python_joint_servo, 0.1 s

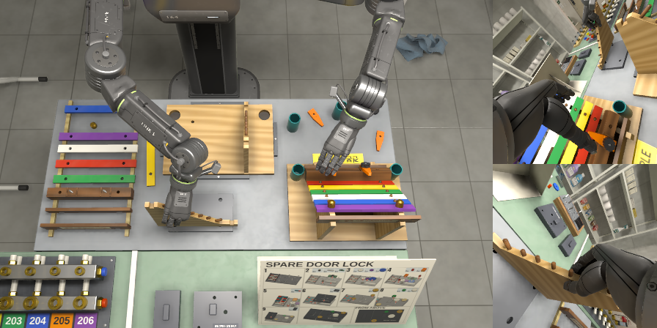R joints 96 1 -107 53 63 -72 53, 684 -28 170, 0 -34 -94, 100 1 0, 8, tips 13 26 105, 17 46 106, 6 46 105, -10 63 102, -23 65 92. L joints 119 78 -119 99 105 -47 -19, 535 370 210, 10 0 -99, -82 56 -9, 81, tips 13 10 103, 18 -89 104, 3 -90 105, -11 -90 102, -24 -88 86. Torso joints 698. Base. Camera 931 145 1246, -34 1 -94, 0 100 0
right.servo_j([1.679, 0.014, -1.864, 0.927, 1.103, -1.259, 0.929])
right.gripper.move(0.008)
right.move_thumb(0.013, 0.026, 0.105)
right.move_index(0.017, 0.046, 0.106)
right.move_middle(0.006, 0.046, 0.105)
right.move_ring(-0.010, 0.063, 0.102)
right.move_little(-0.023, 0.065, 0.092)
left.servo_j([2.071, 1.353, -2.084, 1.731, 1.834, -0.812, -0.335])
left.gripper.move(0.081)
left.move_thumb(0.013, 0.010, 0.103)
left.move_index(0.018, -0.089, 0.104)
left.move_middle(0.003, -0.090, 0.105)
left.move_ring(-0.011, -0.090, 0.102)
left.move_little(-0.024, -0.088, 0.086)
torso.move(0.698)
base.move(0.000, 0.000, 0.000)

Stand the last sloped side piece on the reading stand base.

right.servo_j([1.741, 0.185, -1.841, 1.208, 1.103, -1.245, 0.926])
right.gripper.move(0.000)
right.move_thumb(0.014, 0.048, 0.097)
right.move_index(0.017, 0.036, 0.102)
right.move_middle(0.004, 0.035, 0.099)
left.servo_j([2.072, 1.353, -2.084, 1.733, 1.832, -0.812, -0.332])
